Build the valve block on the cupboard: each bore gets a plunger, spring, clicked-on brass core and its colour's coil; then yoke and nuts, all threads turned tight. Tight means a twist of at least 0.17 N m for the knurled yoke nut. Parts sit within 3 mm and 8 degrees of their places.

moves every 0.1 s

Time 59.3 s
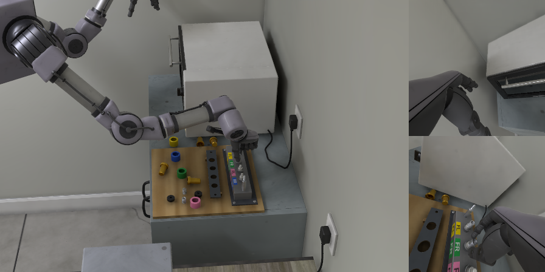C537 R529822657501600500543500590008t514529624i522562626m505543570r489541562l473538556e442768621 L440758803500600500418500443096t515512623i526395624m505394625r484394622l460398603e381763747

R500492500t501499500i500503500r500499504l500499503
R498484498t501499500m500500503r500500503
R490481490500497500500l500500501
R479483481500494500500m500500501l500500501
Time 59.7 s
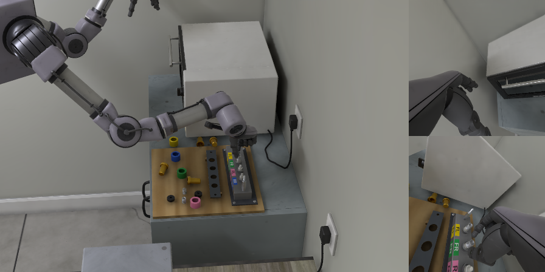C537 R527816655501600500540500591010t515529624i522564626m505543573r489540566l473537559e441768617 L440758803500600500418500443096t515512623i526395624m505394625r484394622l460398603e381763747

R468493473500490501500
R463502470501488501500
R462509468501486501500
R461512466501485501500
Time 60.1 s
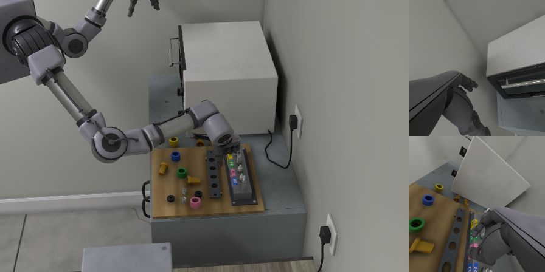C537 R512816643501600500524500597010t515529624i522564626m505543574r489540566l473537559e433765597 L440758803500600500418500443096t515512623i526395624m505394625r484394622l460398603e381763747

R462514467500485501500
R462514467500486500500
R462515468501486500500
R462515467501486501500
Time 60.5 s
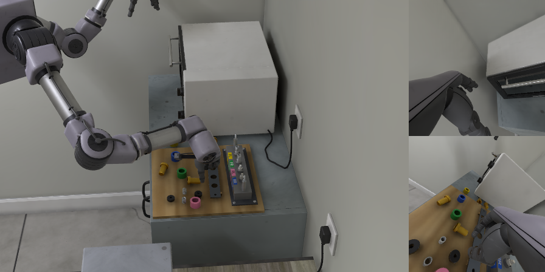C537 R496822630501600500504500600010t515529624i522564626m505543574r489540566l473537559e426755579 L440758803500600500418500443096t515512623i526395624m505394625r484394622l460398603e381763747

R466514470500488501500
R470513473500490501500
R476513480500494501500
R484511486500497500500
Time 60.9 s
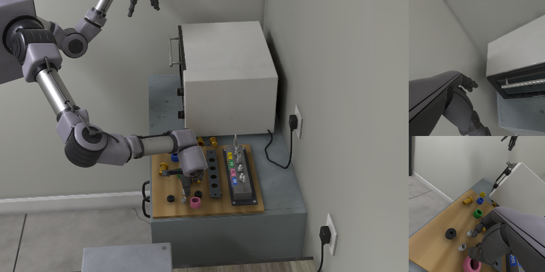C537 R485828620500600500492500600010t515529624i522564626m505543574r489540566l473537559e423744570 L440758803500600500418500443096t515512623i526395624m505394625r484394622l460398603e381763747

R492506494
R498502497
hold
hold
R500504500500500501500
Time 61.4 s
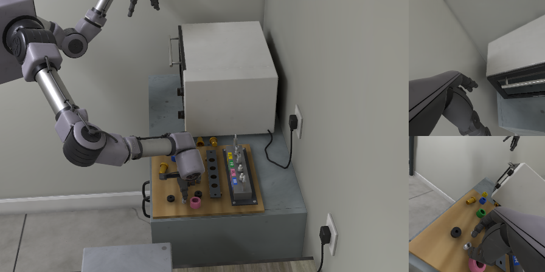C537 R484829619500600500492500600010t515529624i522564626m505543574r489540566l473537559e422743569 L440758803500600500418500443096t515512623i526395624m505394625r484394622l460398603e381763747

R500509499
R499513500
R500513500t500502500i500496499
R500510500t500505500i499493499
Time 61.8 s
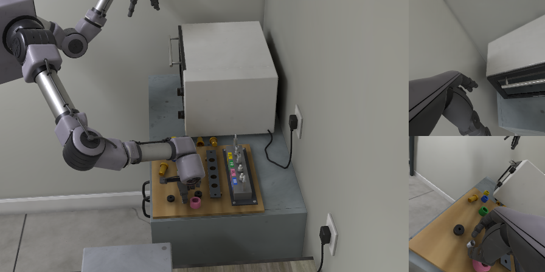C537 R484833619499600500492500600009t515529624i522564626m505543574r489540566l473537559e421749571 L440758803500600500418500443096t515512623i526395624m505394625r484394622l460398603e381763747

R500507500t500505500
Rt500505500i500495500
Rt500505500i500496500
Rt500502499i500499499
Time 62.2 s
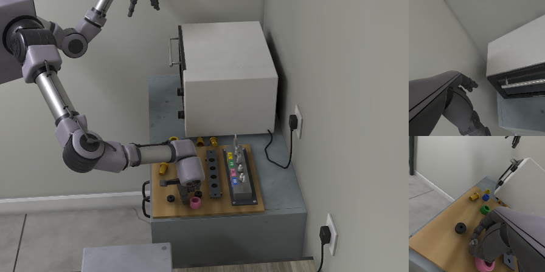C537 R484835619500600500492500600001t515534625i521558626m505543574r489540566l473537559e420751572 L440758803500600500418500443096t515512623i526395624m505394625r484394622l460398603e381763747

Rt501504498i500496498m500500498r500500499l500500498
Rm500500497r500500497
Rt501505499i500495499m500500497l500500497
R500499500m500500497r500500497
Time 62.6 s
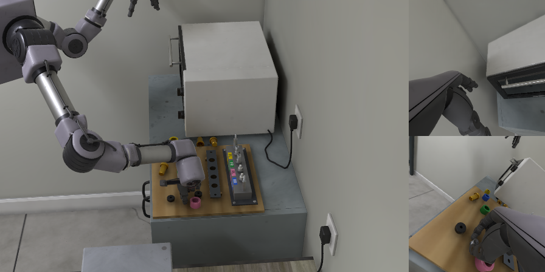C537 R484835619500600500492500600001t515535624i521557625m505543571r489540563l473537557e420751572 L440758803500600500418500443096t515512623i526395624m505394625r484394622l460398603e381763747

R501491500r500501498l500501498
R504482502500501500500m500500498
R514475507500505500500
R524474515501509500500
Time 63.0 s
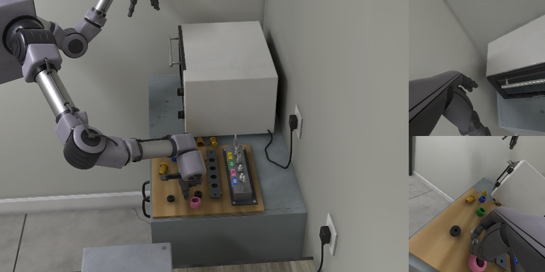C537 R486829620500600500494500600001t515535624i521557626m505543569r488541561l473538556e422746570 L440758803500600500418500443096t515512623i526395624m505394625r484394622l460398603e381763747

R534477521500512500500
R540482525500515500500
R544487528500516500500
R546489529500517500500
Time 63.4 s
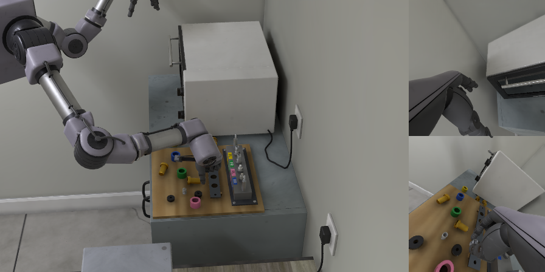C537 R501821629499600500514500599001t515535624i521557626m505543569r488541561l473538555e427754579 L440758803500600500418500443096t515512623i526395624m505394625r484394622l460398603e381763747

R547491529500517499500
R546492528499517499500
R543494526499515499500
R538495524499512499500
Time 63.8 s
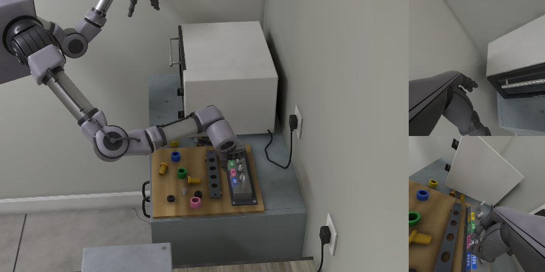C537 R519817640499600500536500593001t515535624i521557626m505543569r488541561l473538555e435764599 L440758803500600500418500443096t515512623i526395624m505394625r484394622l460398603e381763747

R531499519500508499500
R522502513500504499500
R511503507
hold
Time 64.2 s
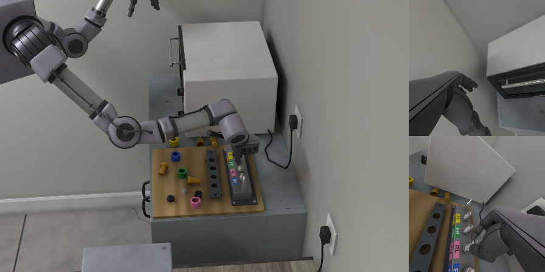C537 R529817646499600501543500590000t515535624i521557626m505543569r488541561l473538555e442765612 L440758803500600500418500443096t515512623i526395624m505394625r484394622l460398603e381763747

hold
R500500499
hold
R501501499500500501500
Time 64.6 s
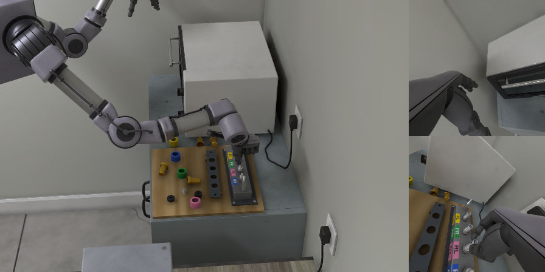C537 R529817646500600500543500590000t515535624i521557626m505543569r488541561l473538555e442765612 L440758803500600500418500443096t515512623i526395624m505394625r484394622l460398603e381763747

R501502498
R501503499
R500505499
R499506500
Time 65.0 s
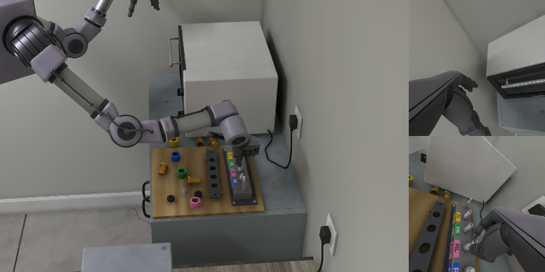C537 R529819646499600500543500590000t515535624i521557626m505543569r488541561l473538555e442764613 L440758803500600500418500443096t515512623i526395624m505394625r484394622l460398603e381763747

R500505500
R500505500
R500504500
R500503500
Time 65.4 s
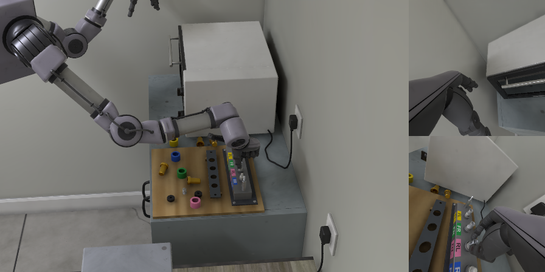C537 R529821646499600500543500590000t515535624i521557626m505543569r488541561l473538555e442765614 L440758803500600500418500443096t515512623i526395624m505394625r484394622l460398603e381763747

hold
hold
hold
R500501500t501502499i500497499
R500502500t500501500i500499500
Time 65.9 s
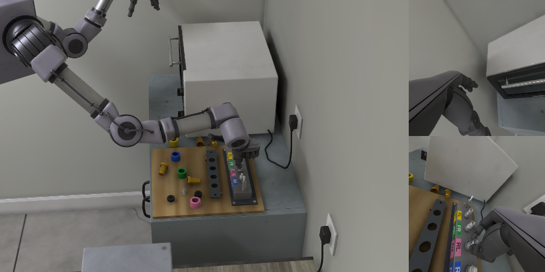C537 R529821646499600500543500590001t515535624i521557626m505543569r488541561l473538555e442765614 L440758803500600500418500443096t515512623i526395624m505394625r484394622l460398603e381763747

Rt500499500i500501500
hold
Rt500499500i500502500
Rt500499500
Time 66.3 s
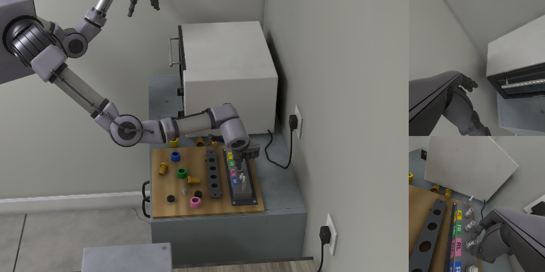C537 R529821646499600500543500590003t515533624i521559626m505543569r488541561l473538555e442765614 L440758803500600500418500443096t515512623i526395624m505394625r484394622l460398603e381763747

Rt500497500i500503500
Ri500503500m500500502r500499502l500500501
R500499500t500499500i500501500m500500504r500499503l500499503
R498493500t500498500i500503500m500500504r500499504
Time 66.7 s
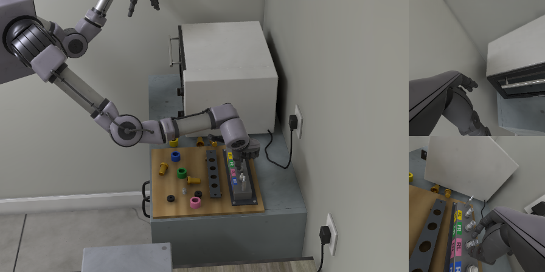C537 R529821646499600500543500590006t515531624i522562626m505543570r489540563l473538557e442765614 L440758803500600500418500443096t515512623i526395624m505394625r484394622l460398603e381763747

R495486498499499500500m500500503l500500503
R484487493499496500500m500500502
R471494489500492500500l500500501
R460503486501488500500
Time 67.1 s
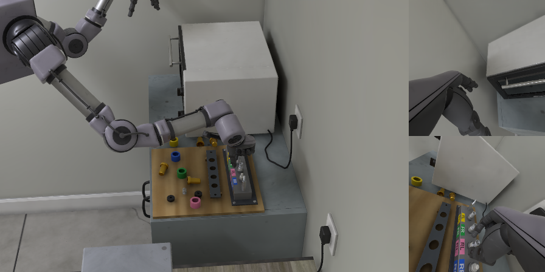C537 R523817644499600499538501593009t515529624i522564626m505543574r489540566l473538559e438765605 L440758803500600500418500443096t515512623i526395624m505394625r484394622l460398603e381763747

R456507485501485500500
R455510484500483500500
R456511484500483501500
R456513484501483501500
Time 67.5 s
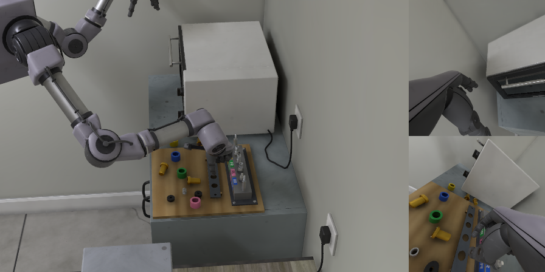C537 R505821638500600499517501599009t515529624i522564626m505543574r489540566l473538560e428762588 L440758803500600500418500443096t515512623i526395624m505394625r484394622l460398603e381763747

R456513484501483500500
R459513485501485500500
R465512487501487500500
R473512490500492501500
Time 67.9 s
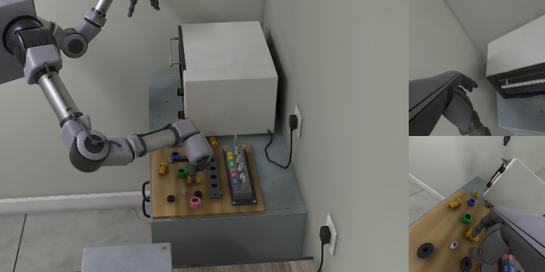C537 R489826632501600500495500600009t515529624i522564626m505543574r489540566l473538560e422754576 L440758803500600500418500443096t515512623i526395624m505394625r484394622l460398603e381763747

R480511493500496501500
R489507497
hold
hold
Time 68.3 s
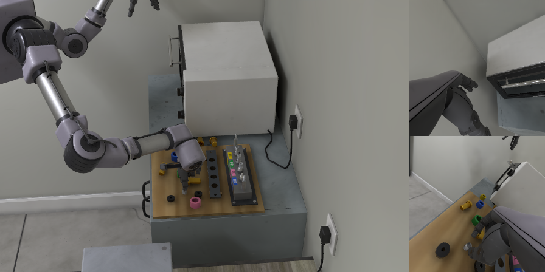C537 R484829630500600500492500600009t515529624i522564626m505543574r489540566l473538560e420752573 L440758803500600500418500443096t515512623i526395624m505394625r484394622l460398603e381763747

hold
hold
R500504499
R500509499
R500512499
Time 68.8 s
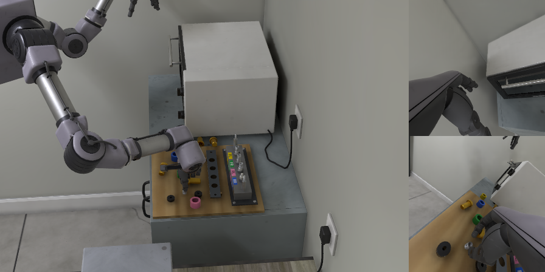C537 R484830630500600500492500600009t515529624i522564626m505543574r489540566l473538560e420754574 L440758803500600500418500443096t515512623i526395624m505394625r484394622l460398603e381763747

R501512500t501502500i500498500
R501510499t500505500i499495500
R500507500t500505500
R500504500t500505500i499494500
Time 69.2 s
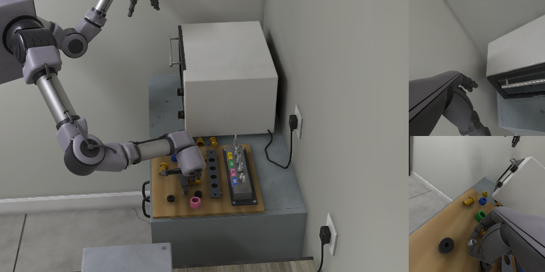C537 R484835630500600500492500600003t515533624i522560626m505543574r489540566l473538560e419758577 L440758803500600500418500443096t515512623i526395624m505394625r484394622l460398603e381763747

Rt500505500i499494500
Rt501501499i500498499
Rt501504499i500496498m500500499r500500499l500500499
Rt501505498m500500497r500500497l500500497
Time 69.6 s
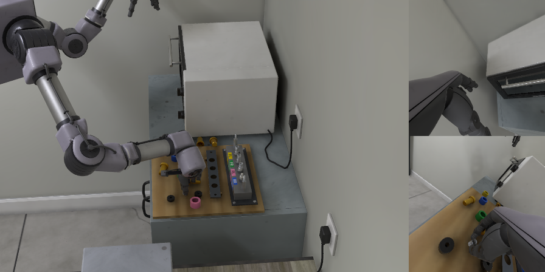C537 R484835630500600500492500600002t515534624i521558626m505543574r489540565l473538559e419759577 L440758803500600500418500443096t515512623i526395624m505394625r484394622l460398603e381763747

Rt501507499i500494499
R501499500m500500497r500500497
R503493500m500500497r500501498l500501498
R506486501500501500500
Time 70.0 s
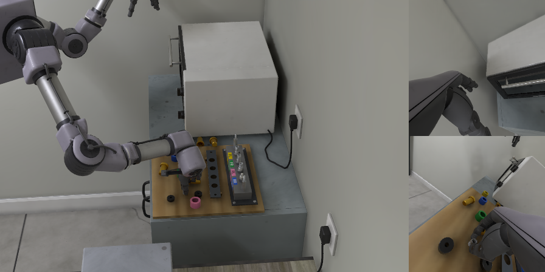C537 R484834630500600500492500600001t515535625i521558626m505543570r489540562l473538556e419758577 L440758803500600500418500443096t515512623i526395624m505394625r484394622l460398603e381763747

R516483502500505499500
R525484503500509500500
R532486503500513500500
R534487504500516500500
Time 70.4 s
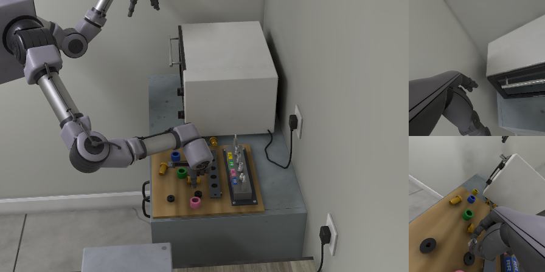C537 R493827631500600500503500600001t515535625i521558626m505543569r488541561l473539555e423757578 L440758803500600500418500443096t515512623i526395624m505394625r484394622l460398603e381763747

R536488504500518500500
R536488505500518500500
R536488504500518499500
R535489504500518499500
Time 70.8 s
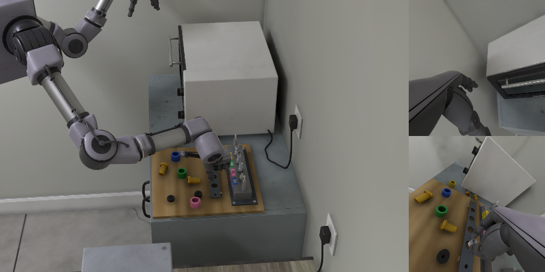C537 R508823632499600500528500596001t515535625i521558626m505543569r488541561l473539555e428760585 L440758803500600500418500443096t515512623i526395624m505394625r484394622l460398603e381763747

R536489504500518499500
R535490504499518500500
R534491504499516500500
R531493504500513499500
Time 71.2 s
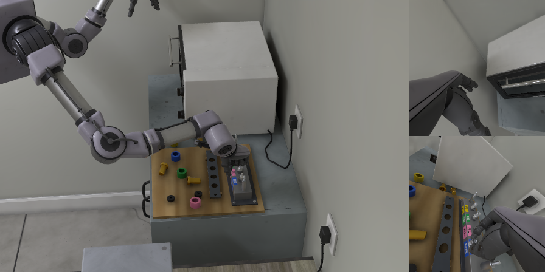C537 R522818634499600500551500586001t514535625i521558626m505543569r488541561l473539555e433763595 L440758803500600500418500443096t515512623i526395624m505394625r484394622l460398603e381763747

R527496503500509499500
R520499502
R511500501
R504500501
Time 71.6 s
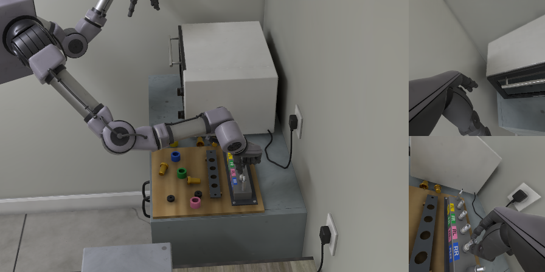C537 R531817635499600501557500582001t514535625i521558626m505543569r488541561l473539555e439763603 L440758803500600500418500443096t515512623i526395624m505394625r484394622l460398603e381763747

hold
R500500500
hold
R501501499
hold
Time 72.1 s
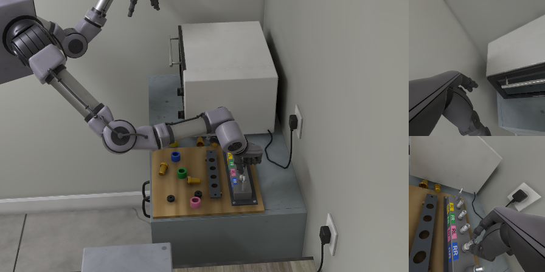C537 R531818635500600500557500582001t514535625i521558626m505543569r488541561l473539555e439763604 L440758803500600500418500443096t515512623i526395624m505394625r484394622l460398603e381763747

R500503499500501501500
R500504500
R500505500
R500505500
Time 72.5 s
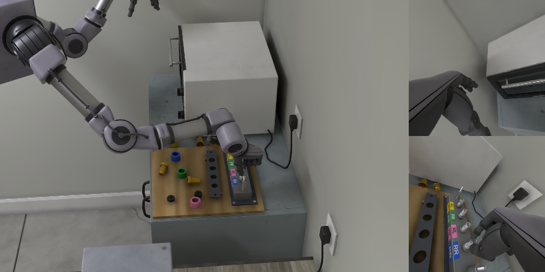C537 R531819634499600500558500581001t514535625i521558626m505543569r488541561l473539555e439763604 L440758803500600500418500443096t515512623i526395624m505394625r484394622l460398603e381763747

R500506500
R500505500
R500503500
hold
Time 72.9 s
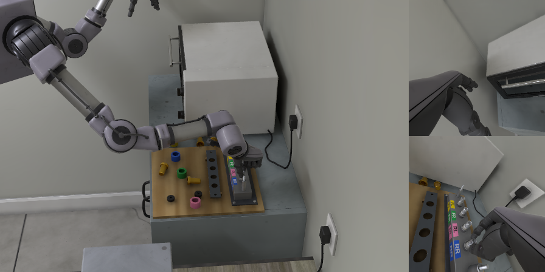C537 R531821634499600500558500581001t514535625i521558626m505543569r488541561l473539555e439764605 L440758803500600500418500443096t515512623i526395624m505394625r484394622l460398603e381763747

hold
hold
R500501500t501502499i500497499
R500502500t501500500i500499500
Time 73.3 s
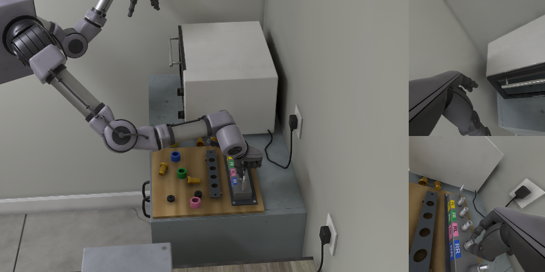C537 R531821634499600500558500581001t514535625i521558626m505543569r488541561l473539555e439764605 L440758803500600500418500443096t515512623i526395624m505394625r484394622l460398603e381763747

Rt500499500i500501500
hold
Rt500499500i500501500
Rt500499500i500502500
Rt500495500i500505500
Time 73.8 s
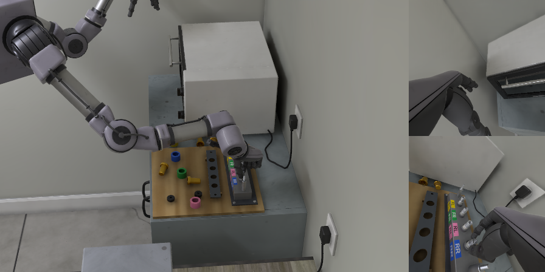C537 R531821634499600500558500581003t514533625i522560627m505543569r488541561l473539555e439764606 L440758803500600500418500443096t515512623i526395624m505394625r484394622l460398603e381763747

Rt500496499i500504499m500500503r500499502l500499502
Rt500498499i500502499m500500504r500499504l500499503
R499499500t501502499i500498499m500500504l500499503
R497494501500499500500t500499500i500501500m500500503r500500503l500500502
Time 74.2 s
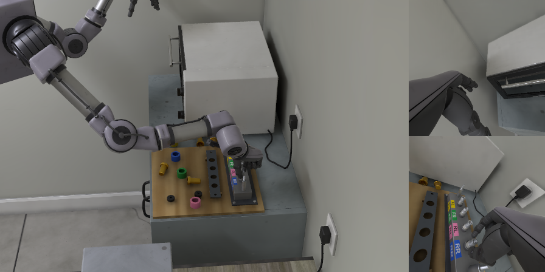C537 R531821634499600500558500581008t515530624i522563626m505543572r489540565l473538558e439764605 L440758803500600500418500443096t515512623i526395624m505394625r484394622l460398603e381763747

R493489501500498500500t500498500i500502500
R482491504500495500500t500494500i500506500l500500501
R470498506500491500500
R461506508500486500500
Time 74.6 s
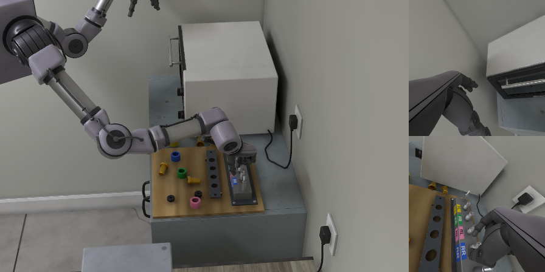C537 R524818636499600500552501585014t515526624i522567626m505543574r489540566l473538559e435764598 L440758803500600500418500443096t515512623i526395624m505394625r484394622l460398603e381763747

R459509508500483500500
R457510509501481500500
R457511509501482500500
R461511508501484500500
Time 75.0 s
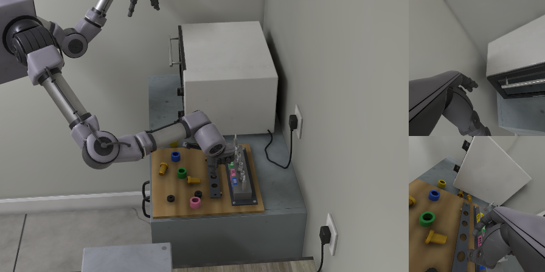C537 R507822639500600500530500595015t515525624i522568626m505543574r489540566l473538559e427764589 L440758803500600500418500443096t515512623i526395624m505394625r484394622l460398603e381763747

R466511507500486500500
R473511505500490500500
R481510504500495501500
R490507502501498501500
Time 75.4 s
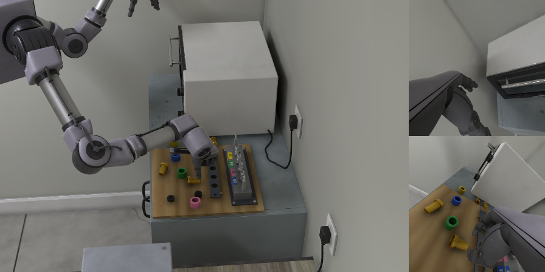C537 R495827642500600500516500599015t515525624i522568626m505543574r489540566l473538559e422764585 L440758803500600500418500443096t515512623i526395624m505394625r484394622l460398603e381763747

hold
R500500500500500500500
hold
hold
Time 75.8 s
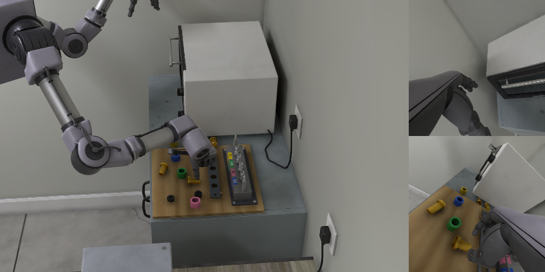C537 R494827642500600500516500599015t515525624i522568626m505543574r489540566l473538559e421765585 L440758803500600500418500443096t515512623i526395624m505394625r484394622l460398603e381763747

R500504499
R500508499
R500513500
R500515500
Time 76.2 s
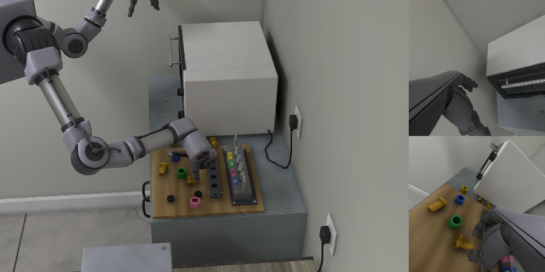C537 R495830642500600500516500599015t515525624i522568626m505543574r489540566l473538559e421766586 L440758803500600500418500443096t515512623i526395624m505394625r484394622l460398603e381763747

R500514500500499500500
R500511499t500501500i500498500
R501508500t500504500i499495500
R500505500t500508500i499492500
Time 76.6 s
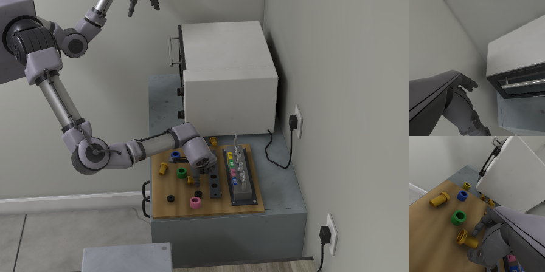C537 R495835642500600500515500599015t515525624i522567626m505543574r489540566l473538559e420769589 L440758803500600500418500443096t515512623i526395624m505394625r484394622l460398603e381763747

R500503500t500510500i499495500
Rt500503500i499495500
Rt501499500i500497499
Ri500496499m500500499r500500499l500500499
